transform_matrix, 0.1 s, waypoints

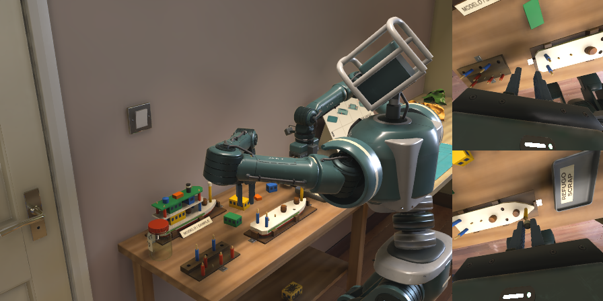R 356 -66 146, 0 -1 -100, -2 -100 1, 13. L 380 219 139, 0 0 -100, -50 -86 0, 26. Base. Camera -479 1213 817, 64 -68 -36, -73 -68 -2
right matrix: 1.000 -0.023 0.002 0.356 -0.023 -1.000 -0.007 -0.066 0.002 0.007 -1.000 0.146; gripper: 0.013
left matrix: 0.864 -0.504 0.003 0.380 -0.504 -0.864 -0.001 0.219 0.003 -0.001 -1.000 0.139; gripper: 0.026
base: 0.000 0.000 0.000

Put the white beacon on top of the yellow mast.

right matrix: 1.000 -0.003 -0.001 0.354 -0.003 -1.000 0.000 -0.061 -0.001 0.000 -1.000 0.138; gripper: 0.000
left matrix: 0.752 -0.659 0.001 0.390 -0.659 -0.752 0.002 0.319 0.000 -0.002 -1.000 0.126
